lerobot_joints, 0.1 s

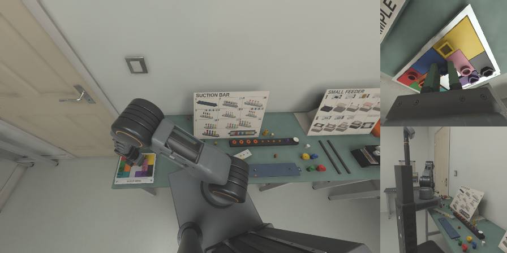R joints -52 50 104 0 26 97, 331 348 31, -1 0 -100, -71 -70 1, 20. Torso joints 571. Base. Camera 6 146 785, 52 -16 -84, -30 -95 0
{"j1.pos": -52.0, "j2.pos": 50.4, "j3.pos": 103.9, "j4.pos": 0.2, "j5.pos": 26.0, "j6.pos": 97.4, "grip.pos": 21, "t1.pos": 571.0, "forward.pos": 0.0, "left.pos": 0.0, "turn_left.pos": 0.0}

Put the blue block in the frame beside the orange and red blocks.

{"j1.pos": -52.0, "j2.pos": 50.3, "j3.pos": 103.9, "j4.pos": 0.0, "j5.pos": 26.1, "j6.pos": 97.6, "grip.pos": 37, "t1.pos": 570.9, "forward.pos": 0.0, "left.pos": 0.0, "turn_left.pos": 0.0}
